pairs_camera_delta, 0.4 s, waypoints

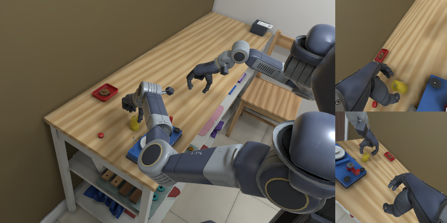R 129 -101 1112, -15 73 66, -92 -35 18, 45, tips 15 17 124, 24 77 125, 6 77 125, -10 40 66, -22 39 59. L -132 13 1074, -15 73 66, 47 64 -61, 52, tips 15 -13 125, 24 -80 125, 7 -80 125, -10 -40 66, -22 -39 59. Base. Camera 820, 15 -73 -66

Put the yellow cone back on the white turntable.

R: position x=+0 y=+0 z=+0 thumb thumb_x=+0 thumb_y=+0 thumb_z=+0 index index_x=+0 index_y=+1 index_z=+0 middle middle_x=+0 middle_y=+0 middle_z=+0 ring ring_x=+0 ring_y=+0 ring_z=+0 little little_x=+0 little_y=+0 little_z=+0 | L: position x=-5 y=+24 z=+19 grip=-3 thumb thumb_x=+0 thumb_y=-2 thumb_z=+0 index index_x=+0 index_y=+0 index_z=+0 middle middle_x=+0 middle_y=+2 middle_z=+0 ring ring_x=+0 ring_y=+0 ring_z=+1 little little_x=+1 little_y=+0 little_z=+0 | base forward=+0 left=+0 turn_left=+0.0
